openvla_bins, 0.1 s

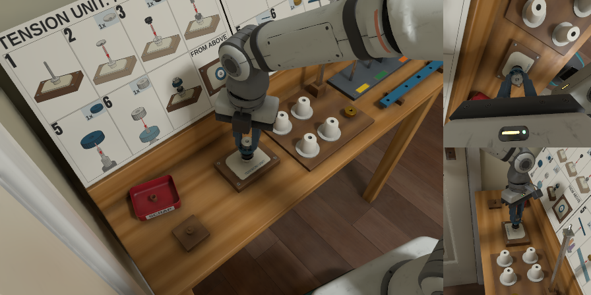R 52 -13 737, 6 60 79, 95 21 -23, 24. Camera 676, -6 -60 -80

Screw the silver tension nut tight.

128 128 128 130 139 143 36
